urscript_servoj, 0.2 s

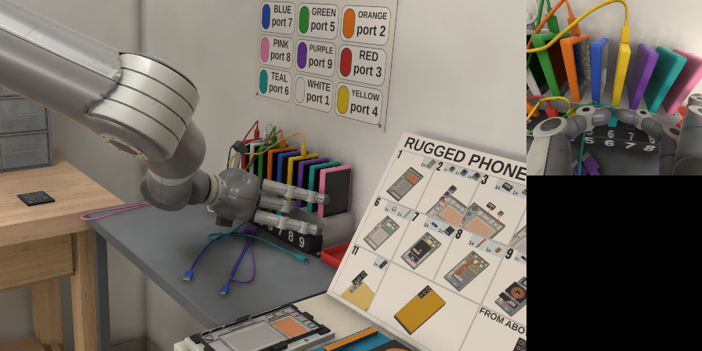R joints 70 107 56 102 -3 -68 36, 735 -200 66, 90 -30 -31, -29 -95 8, 10, tips 0 -17 156, 30 121 161, 0 16 160, -30 125 157. Torso joints 917. Base. Camera -262 -810 473, 80 53 -29, 56 -83 4
servoj([1.2168, 1.8715, 0.9789, 1.7813, -0.0539, -1.1925, 0.6210])
rq_move(239)
set_thumb([0.000, -0.017, 0.156])
set_index([0.030, 0.121, 0.161])
set_middle([0.000, 0.016, 0.160])
set_ring([-0.030, 0.125, 0.157])
set_torso([0.917])
set_base([0.000, 0.000, 0.0000])

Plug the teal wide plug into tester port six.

servoj([1.2415, 1.8313, 0.9689, 1.8441, -0.0068, -1.1783, 0.5810])
rq_move(229)
set_thumb([0.000, -0.022, 0.158])
set_index([0.030, 0.125, 0.157])
set_ring([-0.030, 0.124, 0.157])
set_base([0.000, 0.000, 0.0005])
